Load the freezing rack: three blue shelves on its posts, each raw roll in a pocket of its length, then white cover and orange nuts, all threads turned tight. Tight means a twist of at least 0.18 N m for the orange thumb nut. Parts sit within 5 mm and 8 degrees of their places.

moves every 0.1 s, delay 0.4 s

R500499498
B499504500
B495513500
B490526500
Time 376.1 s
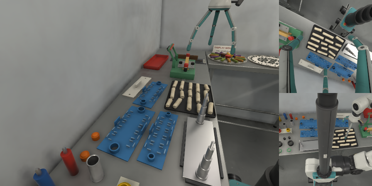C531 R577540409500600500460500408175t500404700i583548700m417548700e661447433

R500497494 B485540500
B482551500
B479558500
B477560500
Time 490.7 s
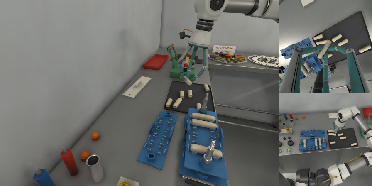C531 R552569391485599497595515527020t500481699i512509698m488509698e651504407

R497484444500475500500
R497487443500475500500e476487497
R497490442499475500500e472487495
R498497442499475500500e470489494
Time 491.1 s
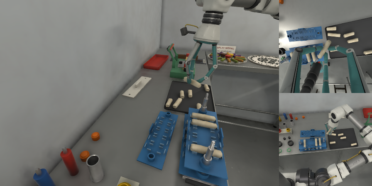C531 R552562373487599492583515554020t500481699i512509698m488509698e646500407

R498504443499475500500e468494494
R497516446500475500500e468497495
R498527450500476500500
R499539461500481500500
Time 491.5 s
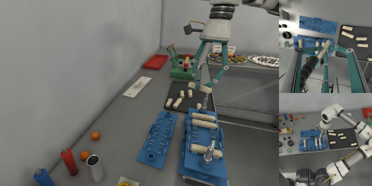C531 R551559354490599489564515575020t500482699i512509698m488509698e637495405

R499545474499487500500
R500541487499493500500
R501530494
R501516497
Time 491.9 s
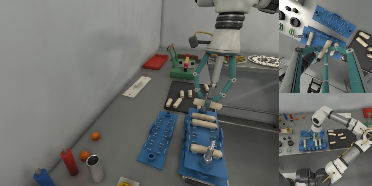C531 R551564336494599487540515590020t500482699i512509698m488509698e625493403

hold
hold
hold
R500505499
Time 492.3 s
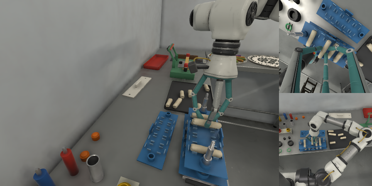C531 R551578331495599486532515594020t500482699i512509698m488509698e619498402

R500511499
R500516499
R500516499i498497499m502497499
R500512498t500502499i501498500m499499500e501502501
R500507498t500497500i506501501m494501501e502500501
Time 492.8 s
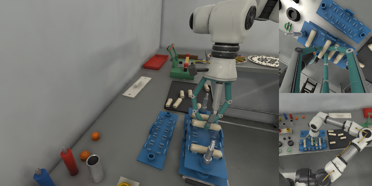C531 R551579331495599485532516593020t500482699i512509698m488509698e618499403

R501503499t500494500i509503501m491503501e503500501
R501499500t500494500i509504501m491503501
R501494500i510504501m491504501
R501487500500501500500i510505502m490504502
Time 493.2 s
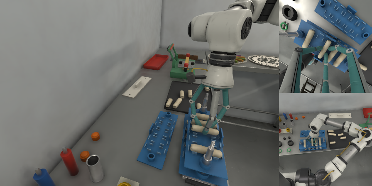C531 R551584331495599485532516593021t500481699i513509699m487509698e618501403

R501476502500503500500i510504502m491504502
R500467505500507500500i502501500m498501500
R500467510501513499500i498499499m502499499
R500475514501518499500i497499499m503499499
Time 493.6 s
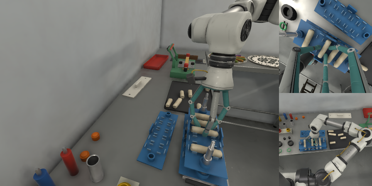C531 R551585331495599485532516593031t500475699i517511698m482511698e618500403

R500484516501522498500i497499500
R499489518501524498500
R499493519501525498500m501499500e514498503
R499495519501525499500e514498502
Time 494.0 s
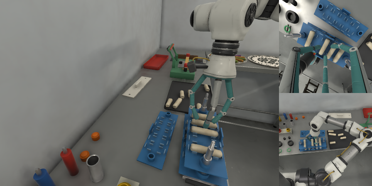C531 R551576333494599486538515591042t500474699i525514699m475514699e621497403

R499497519501525499500e515498503
R500498519500525499500e512500501
R499499519500525498500
R499499519501525498500
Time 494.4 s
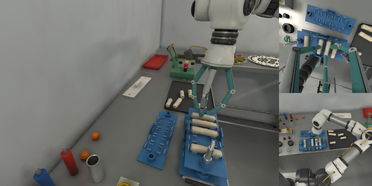C531 R550572340493599488561514578039t500474699i522513699m477513699e624496403

R499501520501525498500
R499501520501524499500
R499502520501524499500
R500501519501524499500
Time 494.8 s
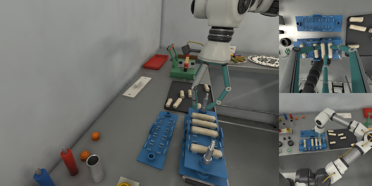C531 R550571347491599491581512557038t500474699i522513699m478512699e628495404

R499502519501525498500
R499502519501525498500e506500501
R499503519501525499500e506498500
R499503519501525499500e505499500
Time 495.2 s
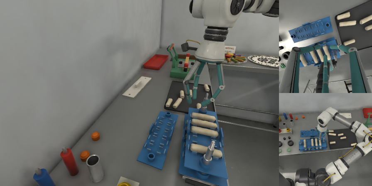C531 R549572354491599494594511532038t500474699i522513699m478512699e631496405

R499503519501525499500
R499503519501524498500
R498504518500524498500
R498504518500524499500
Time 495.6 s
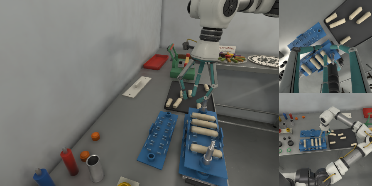C531 R548573362492600498600508500038t500474699i522513699m478512699e633495405

R499505519501525499500
R499506522501524499500
R499510528501520499500
R498516536501514499500
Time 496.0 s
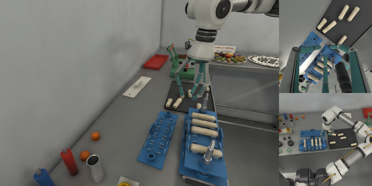C531 R548574368493600500597507475038t500474699i522513699m478512699e633496405

R498525538501508499500e506511503
R498532536e502512503
R498530524e500509502
R499524512
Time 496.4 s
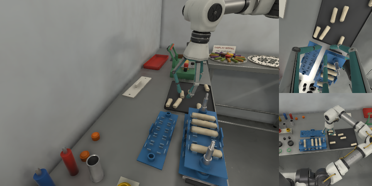C531 R547577376495600502586506450038t500474699i522513699m478512699e634497405

R500513502
hold
R501501498
hold
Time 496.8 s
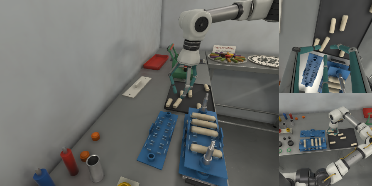C531 R546587388496600503583505444038t500474699i522513699m478512699e635500406

hold
hold
R500506499
R500514499
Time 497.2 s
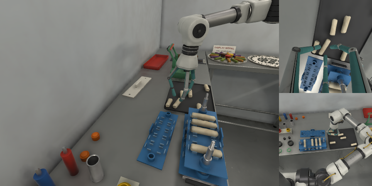C531 R546590389496600503583505444038t500474699i522513699m478512699e634501406

R500521499
R500522498t500502500i498499500m502499500
R500516498t500504500i496497500m504498500
R501509498t500504500
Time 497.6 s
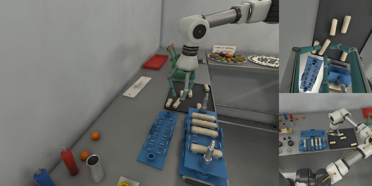C531 R546591389496600503583505444038t500474699i522513699m478512699e634502406

Rt500504500i496498500m504498500
Rt500504500i496498500m503498500
Rt500499500m503498500
Rt500503499i496497499m503498499
